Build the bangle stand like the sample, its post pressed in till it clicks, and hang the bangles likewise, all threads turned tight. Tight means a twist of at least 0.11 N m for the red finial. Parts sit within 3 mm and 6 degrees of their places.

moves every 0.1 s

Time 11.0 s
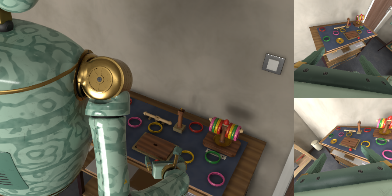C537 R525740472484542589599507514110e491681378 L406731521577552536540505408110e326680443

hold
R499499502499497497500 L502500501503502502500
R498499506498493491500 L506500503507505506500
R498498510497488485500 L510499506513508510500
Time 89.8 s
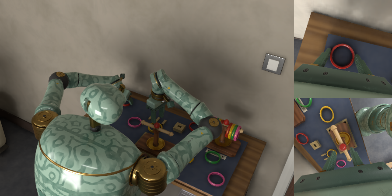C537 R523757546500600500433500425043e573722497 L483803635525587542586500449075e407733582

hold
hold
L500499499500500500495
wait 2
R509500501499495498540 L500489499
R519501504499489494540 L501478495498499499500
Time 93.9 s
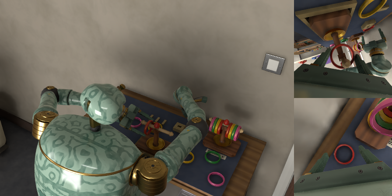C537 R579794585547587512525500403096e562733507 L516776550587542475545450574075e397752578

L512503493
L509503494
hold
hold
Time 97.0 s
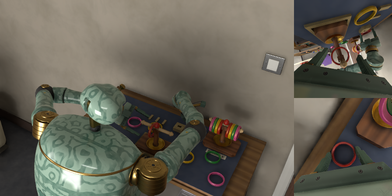C537 R579799585547587513525501403075e561738508 L509778557586545475548449572096e390748577

R492474485504502510500 L501502523511507510500
R486478474507503519500 L500504525514510513500
R484484467509503524500 L500505525516512515500
R483488466510503526500 L499506524517512516500
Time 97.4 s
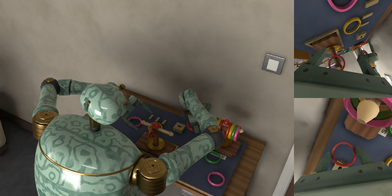C537 R573791574523595522518518403075e576733494 L510780568571565475567447552096e397741580

R482490466510503526500 L498507522517512516500
R482490466510503527500 L498507520517512516500
R482490467509503527500 L498507518517512515500
R483489468510504527500 L498507518518512516500
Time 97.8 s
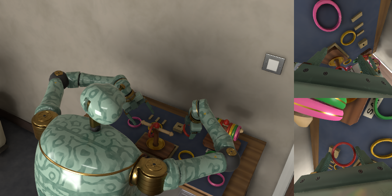C537 R565787561488592537503537407075e588740473 L509784576551585483585454524096e408731582

R483488468510504526500 L498507517518512516500
R483488468510503526500 L498507516518512516500e529475498
R483487468510503526500 L497507516517512515500e529475496
R483486467511503527500 L497506516517511515500e528480495
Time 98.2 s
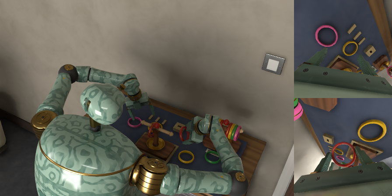C537 R557781547459575552481549415075e592748450 L508787584529596500596471497096e420721581

R484486466511503526500 L498505515517511515500e528484494
R484486467510503525500 L498506514516511514500e526485493
R484486472509503523500 L498504512514509512500
R483488478507503519500 L498503510511507510500
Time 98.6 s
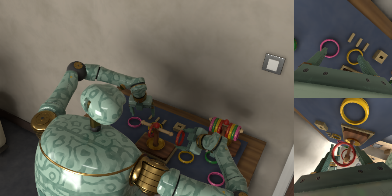C537 R550776535441549564460551424075e591749429 L508789590512597519597492478096e431715578

R483493489505502512500 L499503507508505508500
R485497499502500506500 L499502505506504505500
R491499502
R497499501
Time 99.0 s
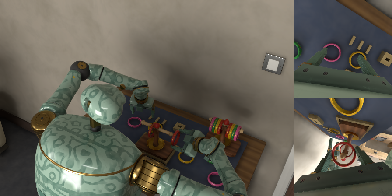C537 R545774534437542566456550426075e590749426 L507790592507597525596500473096e435713576

L500499500500500500500
hold
hold
hold
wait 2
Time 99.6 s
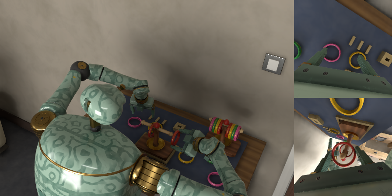C537 R545774534438542566456550426075e590749426 L508790592507597525596500473096e435713576

hold
R499500500
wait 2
R500500500
hold
R498500501
R493500505
R486501510501499500500
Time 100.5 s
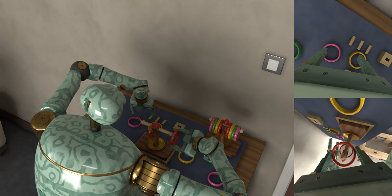C537 R544775535437542566456550426075e590750427 L508790592507597525596500473096e435713576

R480502512
R478503512500499500500
R479503510
R482502509
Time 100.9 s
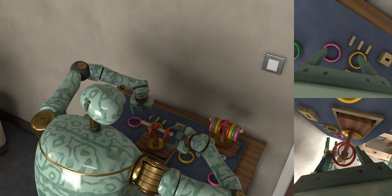C537 R535776540436542565457550425075e590755435 L508790592507597525596500473096e435713576

R484502508
R485502508
R488503506
R491503504
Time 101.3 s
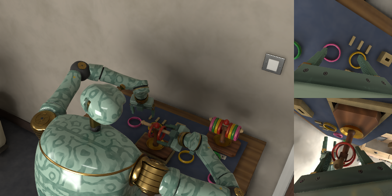C537 R529777544436542565457550425075e590757440 L508790592507597525596500473096e435713576

R495502502
hold
hold
R500500499500500500513
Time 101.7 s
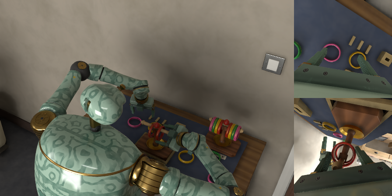C537 R528778545436542565457550425075e590758441 L508790592507597525596500473096e435713576

hold
hold
hold
R501500499 L500499499
R510500495 L501500498
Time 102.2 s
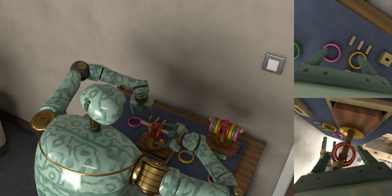C537 R529778544436542565457550425088e590758441 L508790592507597525596500473096e435713576

R520498489501499499500 L503500497
R526494483503494494500 L506499496
R525488480505487487507 L507498495
R517482481507480480500 L508499495
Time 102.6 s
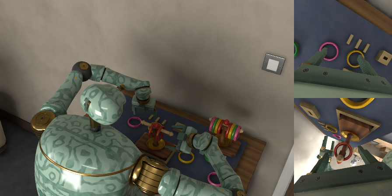C537 R539775537434547559474559423095e591753434 L510790590507597525596500473096e437713576

R509479484509476476500 L510499494
R506483486511474474500 L512499493
R507489485511474473500 L514498493
R509496484510474473500 L515498492
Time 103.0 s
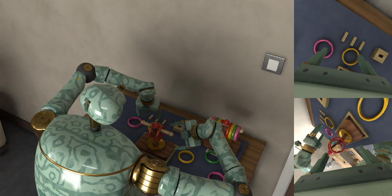C537 R542769530438566542527569433095e593747437 L516789587507597525596500473096e442714574

R510500484510474473500 L514499491
R511504485510474474500 L513499492
R511507485510474474500 L512500492
R512509486511474473500 L511502493
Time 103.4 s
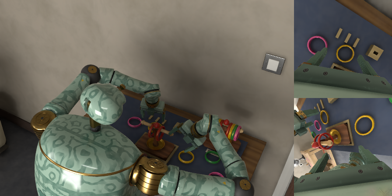C537 R547771524453583531574556462095e594742439 L521790584507597525596500473096e447714571

R513511489511474473500 L510503494
R514514494510474474500 L508504496
R515517500510475474500 L506506497
R516523514509476475500 L504507498
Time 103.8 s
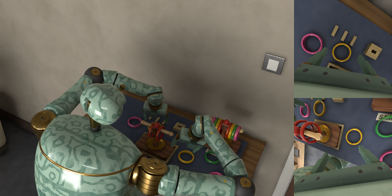C537 R553778522477592531597524502095e594739439 L525792582507597525596500473096e451716570

R516529525508479478500 L502507498
R513532527507484483500 L500506500
R508531523505490489500 L500505500
R504525513502495494500 L500503499
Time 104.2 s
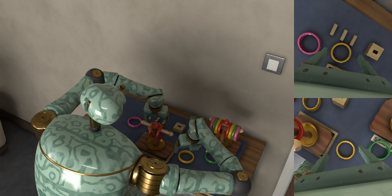C537 R558791533490594534597501524095e593743447 L525795582507597525596500473096e452718569

R502517505 L499502499
R500509501501500500500 L499501500
hold
hold
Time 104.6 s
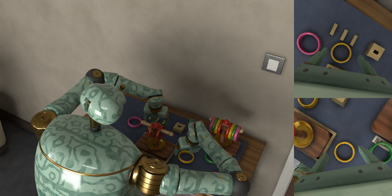C537 R559794533491593535597500525095e593745447 L525795582507597525596500473096e452719570

hold
hold
L498509500
L497518501
L497520501
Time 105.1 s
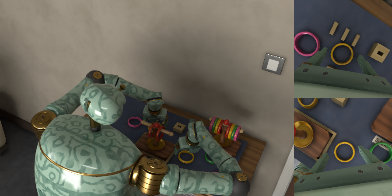C537 R559795533491593535597500525095e593746447 L524800582507597525596500473096e452721570

L499515501
L500508500
hold
hold
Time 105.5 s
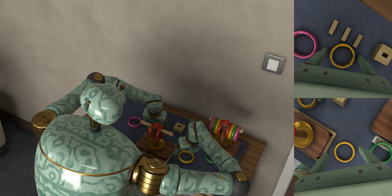C537 R559794533491593535597500525095e593745447 L524803582507597525596500473096e453724570

L499499499500500500475
hold
hold
hold
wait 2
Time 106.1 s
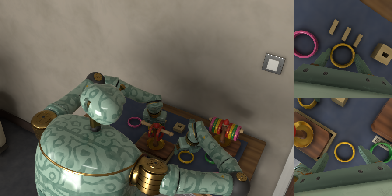C537 R559795533491593535597500525095e593746447 L524803582507597525596500473074e452723570

L499488500
L497478499497499498500
L491475495490495492500
L485480491483492487500
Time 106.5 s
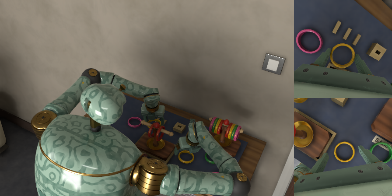C537 R559795533491593535597500525095e593745447 L522795581513598516597491478074e447720573

L482485490480490483500
L481491490478489482500
L481493490478490482500
L482492490478490483500
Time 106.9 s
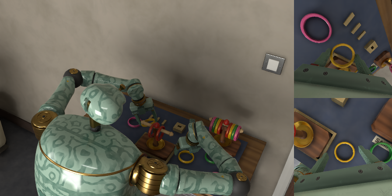C537 R559795533491593535597500525095e593746447 L514791577537592489593463500074e425727581

L482491489478490483500
L483490489478490482500
L483489488478489482500
L484488487478489482500
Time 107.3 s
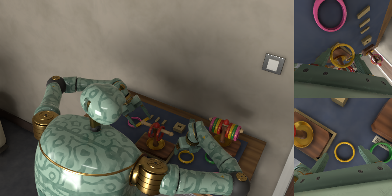C537 R559794533491593535597500525095e593746447 L507786572561573470579447530074e404738582

L485486485479490482500
R500500500 L486484484479490482500
L488483482479490482500
L490483480479490483500
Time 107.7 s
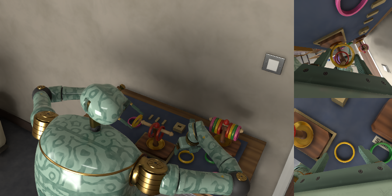C537 R559795533491593535597500525095e593746448 L501779565581544462558444559074e386749576

L494484481481491485500
L498486482484493487500
L504491485490496491500
L509496488495498495500
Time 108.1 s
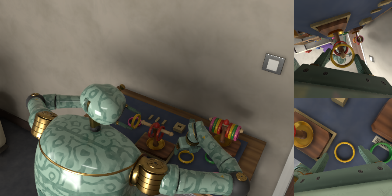C537 R559795533491593535597500525095e593746448 L501774559590524463544449574074e379757571

L508498493
hold
hold
hold
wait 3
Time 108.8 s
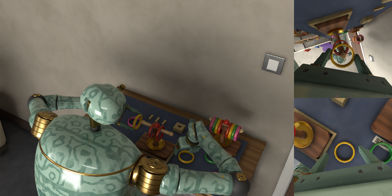C537 R559795533491593535597500525095e593746448 L502774558590523463543450575074e380758571

L508501496500501500500
L517502492
L524503488499501500500e523499510
L525504487e524497510
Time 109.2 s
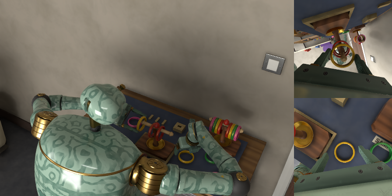C537 R559795533491593535597500525095e593746448 L508775555590522462544450575074e387758574

L521504488e521498508
L517503489e517499505
L512504492e513500504
L509504495e510501502
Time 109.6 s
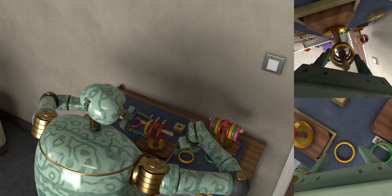C537 R559795533491593535597500525095e593745448 L516777550590522461544450575074e395758576

L505503497
L501500499
hold
hold
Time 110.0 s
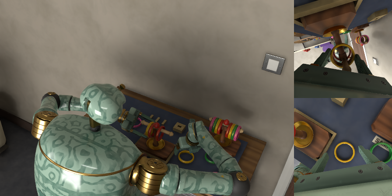C537 R559795533491593535597500525095e593745448 L517777549590522462544451575074e396758576

L500499499501500500514
hold
hold
L499500500
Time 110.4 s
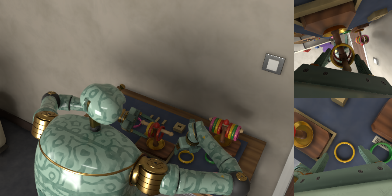C537 R559795533491593535597500525095e593745448 L517777549590523462544450574074e396758576

hold
hold
R500501499 L498500501
R500509500 L491500505
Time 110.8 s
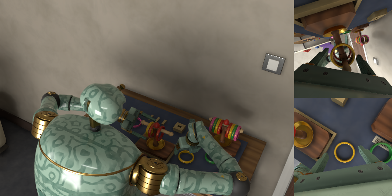C537 R559795533491593535597500525095e593745447 L517777549590523462544450574088e396758576

R500517500 L483499509
R500518500 L481499509
R500515499 L484500508
R501508499 L491500504
